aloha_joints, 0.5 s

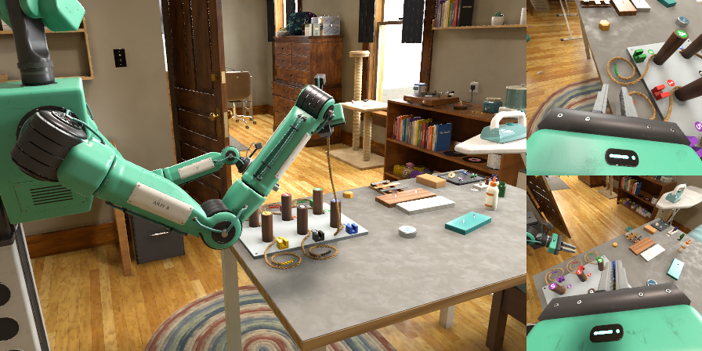R joints 51 0 1 87 42 -90 134, 766 -113 1157, 56 67 -48, 82 -52 22, 6. L joints 28 23 -15 84 -138 55 -16, 760 263 866, 72 -35 -60, -44 -90 0, 22. Torso joints 661. Base. Camera 145 -1182 1420, 35 89 -31, 93 -37 -3
[0.488, 0.399, -0.268, 1.465, -2.417, 0.956, -0.285, 0.20, 0.898, -0.008, 0.019, 1.518, 0.732, -1.573, 2.339, 0.05, 0.661, 0.000, 0.000, 0.000]

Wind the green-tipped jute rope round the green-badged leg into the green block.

[0.488, 0.399, -0.268, 1.466, -2.417, 0.956, -0.285, 0.20, 0.898, -0.006, 0.021, 1.519, 0.734, -1.574, 2.338, 0.00, 0.661, 0.000, 0.000, 0.000]
